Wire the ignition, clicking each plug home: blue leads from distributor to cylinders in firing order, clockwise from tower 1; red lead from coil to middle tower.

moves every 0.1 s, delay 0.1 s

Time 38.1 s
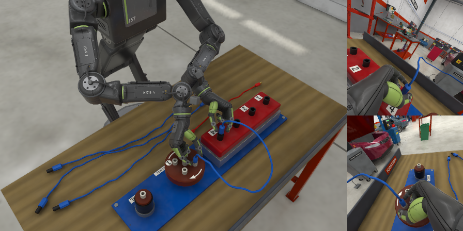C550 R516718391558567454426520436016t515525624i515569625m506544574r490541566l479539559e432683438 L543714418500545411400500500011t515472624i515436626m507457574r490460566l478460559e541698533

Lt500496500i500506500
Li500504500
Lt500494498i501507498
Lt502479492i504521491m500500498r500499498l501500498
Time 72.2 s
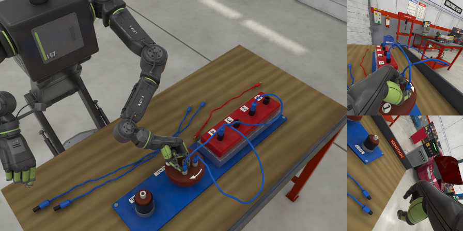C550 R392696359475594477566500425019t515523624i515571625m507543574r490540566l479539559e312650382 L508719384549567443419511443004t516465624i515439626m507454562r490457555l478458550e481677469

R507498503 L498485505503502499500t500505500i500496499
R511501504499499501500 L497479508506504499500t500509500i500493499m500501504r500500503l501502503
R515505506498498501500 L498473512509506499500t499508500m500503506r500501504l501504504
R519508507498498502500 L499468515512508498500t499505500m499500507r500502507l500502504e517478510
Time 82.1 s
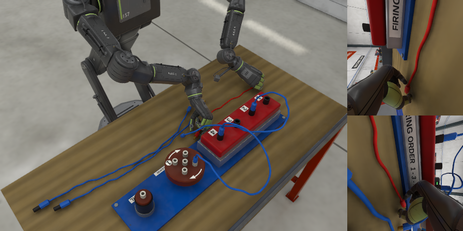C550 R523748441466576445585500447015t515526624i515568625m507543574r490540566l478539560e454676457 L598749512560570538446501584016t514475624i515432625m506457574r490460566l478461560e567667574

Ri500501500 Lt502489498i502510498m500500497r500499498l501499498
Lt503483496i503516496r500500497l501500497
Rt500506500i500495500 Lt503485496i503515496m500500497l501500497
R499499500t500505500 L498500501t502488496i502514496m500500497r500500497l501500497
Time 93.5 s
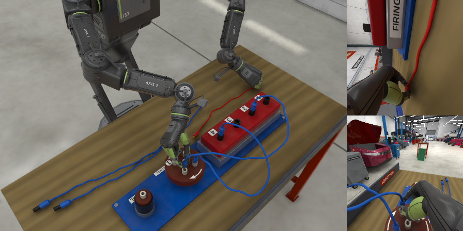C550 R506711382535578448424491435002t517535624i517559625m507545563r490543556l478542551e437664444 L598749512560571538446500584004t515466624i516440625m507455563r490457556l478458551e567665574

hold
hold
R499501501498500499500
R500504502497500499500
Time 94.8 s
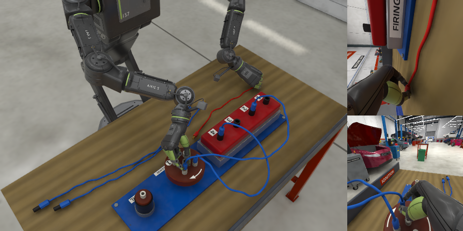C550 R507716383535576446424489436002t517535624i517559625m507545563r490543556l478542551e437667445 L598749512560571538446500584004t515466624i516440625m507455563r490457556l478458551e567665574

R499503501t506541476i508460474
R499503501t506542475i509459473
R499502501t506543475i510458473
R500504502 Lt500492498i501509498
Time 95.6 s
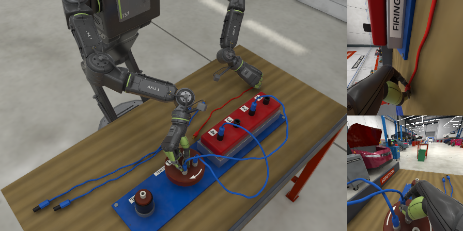C550 R507718383535575445424489436000t518538623i515561626m507545563r490543556l478542551e438669445 L598749513560571538446501584004t515466624i516440626m507455563r490457556l478458551e567665574

hold
Rt503538477i511454470
hold
R499509501
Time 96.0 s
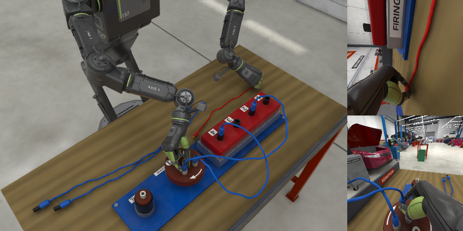C550 R507718383535575445424489436000t519539623i515562625m507545563r490543556l478542551e438669446 L598749513560571538446500584004t514466624i516441626m507455563r490457556l478458551e567665574

R499508501t502537478i511453470
R498503501
R498497500e500495498
R498497500
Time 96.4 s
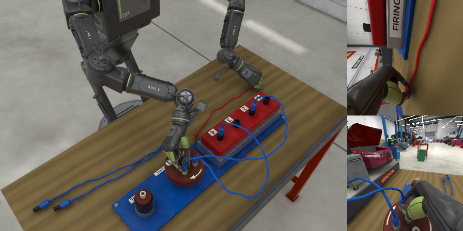C550 R507718383535576445424489436000t518539623i515562625m507545563r490543556l478542551e438668445 L598749512560571538446500584004t514466624i516441626m507455563r490457556l478458551e567665574

hold
Rt502537479 Lt502489497i502510496
Lt502491497i501508497
hold
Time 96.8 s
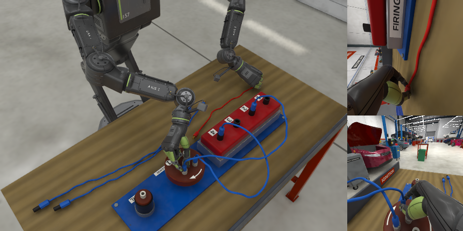C550 R507718383535576446424489436000t518539623i515562625m507545563r490543556l478542551e438668445 L598749512560571538446500584004t514466624i516441625m507455563r490457556l478458551e567665574

hold
hold
R497498500
hold
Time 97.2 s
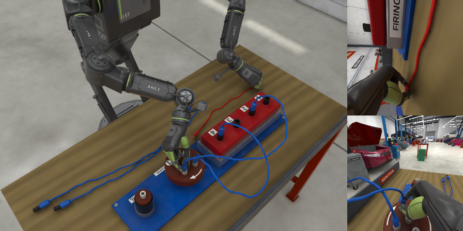C550 R507718383535576446424489436000t518538623i515562625m507545563r490543556l478542551e438668445 L598749512560571538446500584004t514466624i516441625m507455563r490457556l478458551e567665574

hold
R498503501
R499507501t501538478i510452469
R499510502
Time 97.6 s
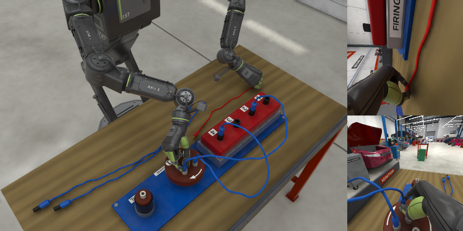C550 R507718383535576445424489436000t518539623i515562625m507545563r490543556l478542551e438668445 L598749513560571538446500584004t515466624i516441625m507455563r490457556l478458551e567665574

R499512502
R499514501
R500516501
R499516502t503539476i509453472
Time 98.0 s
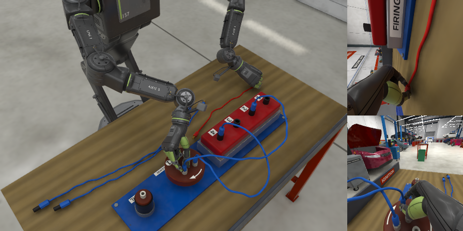C550 R507718383536575444424489436000t518539623i516563626m507545563r490543556l478542551e439669446 L598749513560571537446501584004t515466624i516441625m507455563r490457556l478458551e567666574

hold
hold
R497509500
R496503498
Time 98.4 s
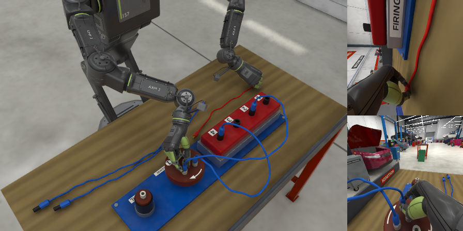C550 R507719383535575444424488436000t518540623i516563626m507545563r490543556l478542551e439669445 L598749513560571538446500584004t515466624i516441625m507455563r490457556l478458551e567666574

R496499498
R496496499
Lt502490497
Lt502488497i502511496
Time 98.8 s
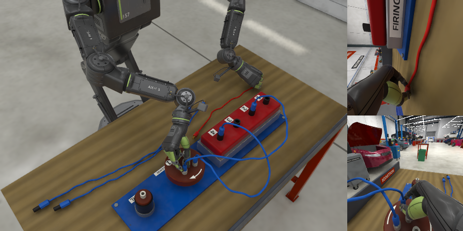C550 R507718383535576446424489436000t517539623i516562626m507545563r490543556l478542551e438668445 L598749512560571538446500584004t514466624i516441625m507455563r490457556l478458551e567665574

R496497500 Lt502486496i502512495
Lt502491498i501507498
Li501507498
Rt503527486i506467485
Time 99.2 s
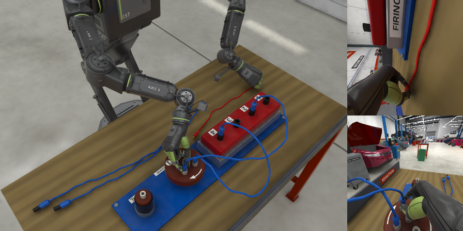C550 R507718383535576446424489436000t517539623i516562626m507545563r490543556l478542551e438668445 L598749512560571538446500584004t514466624i516440625m507455563r490457556l478458551e567665574

R496499499t500507498i501492498
R496498500t500499500i500502500
R497493501500501499500t500499499i500505500
R498487502t500494499i500508500m500500501r500500501l500500501e501493499
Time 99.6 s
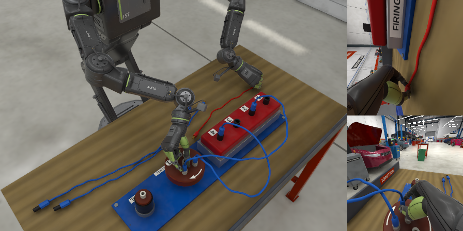C550 R507717383535576446424490436005t517534624i516563626m507545563r490543556l478542551e437668445 L598749512560571538446500584004t515466624i516440625m507455563r490457556l478458551e567665574

R501478508500503497500t499490500i500508500m500499505r500499502l500499501e502489499
R504476516500505494500t498490500i499503500m499499506r500498506l501498505e503491500
R508480524499506493500t498494501m499500506r500499504l500499503e507494502
R509487527499506493500t499499501m499500506l501498504
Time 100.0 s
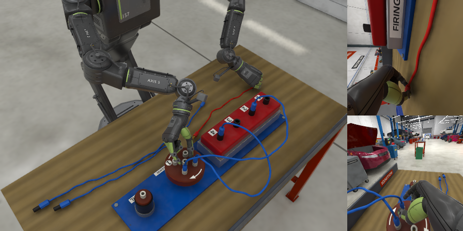C550 R508708389537573443419495441017t515525624i515570626m506544568r490541561l479540555e438664444 L598749512560571538447500584004t515466624i516440625m507455563r490457556l478458551e567665574

R509496524500505494500m500500502r500500502l501498503
R506503517500503495500t500501500m500500502
R502507509m500500502r500500502l500500502
R499506503500501499500r500500502
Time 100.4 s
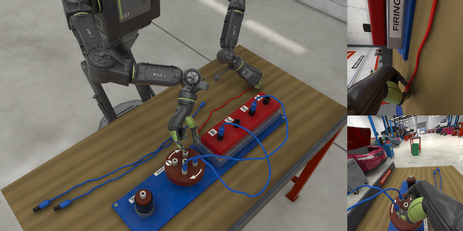C550 R512709396539570441416500445016t515525624i515569626m506543572r490541563l479538558e440666445 L598749512560571538446500584004t515466624i516440625m507455563r490457556l478458551e567665574

Rm500500502
Rm500500502r500500502l500501501
hold
Rr500499501l500500501
R499500500
R500501499
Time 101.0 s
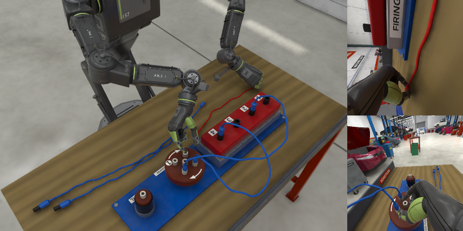C550 R512710397539570440416500446016t515525624i515569626m506543574r490541566l479539560e440666446 L598749512560571538446500584004t515466624i516440625m507455563r490457556l478458551e567665574

R501503498
R502505497
R504507495
R505509493500499501500
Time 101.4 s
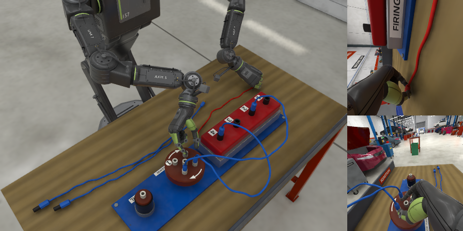C550 R513712395539570440416500446016t515525624i515569626m506543574r490540566l478539560e442668447 L598749512560571538446500584004t515466624i516440625m507455563r490457556l478458551e567665574

R505510492
R504509493
R503507495
R502505497
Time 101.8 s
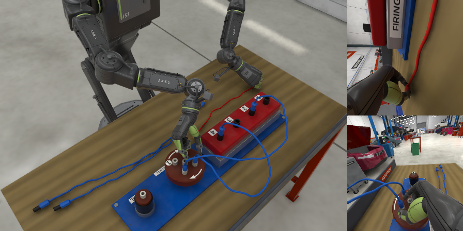C550 R515716392538571441416500445016t515525624i515569626m506543574r490540566l478539560e446670449 L598749512560571538446500584004t515466624i516440625m507455563r490457556l478458551e567665574

R501503498
hold
hold
hold
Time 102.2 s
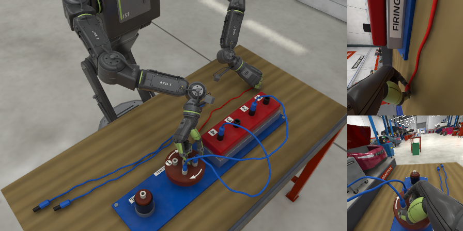C550 R516718391538571441416500445016t515525624i515569626m506543574r490540566l478539560e447670450 L598749512560571538446500584004t515466624i516440625m507455563r490457556l478458551e567665574

hold
hold
R500498501
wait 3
Rt500505500i500494500
hold
